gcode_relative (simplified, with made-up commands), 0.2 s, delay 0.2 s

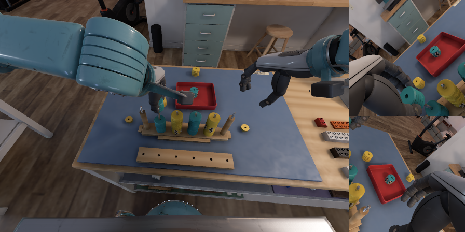R 424 -209 199, 0 0 -100, 90 43 0, 47, tips 16 16 124, 24 77 125, 6 78 125. L 415 44 176, 0 0 -100, -100 8 0, 28, tips 15 -25 124, 23 -68 125, 6 -69 125. Base. Head 0 56. Camera 171 0 472, 56 0 -83, 0 -100 0

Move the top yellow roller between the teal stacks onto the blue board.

T1 G91 G1 X0.0 Y0.0 Z0.0 A0.0 B0.0 C0.0 S47.0
T2 G91 G1 X0.0 Y-0.4 Z-22.6 A0.0 B0.0 C0.0 S13.0
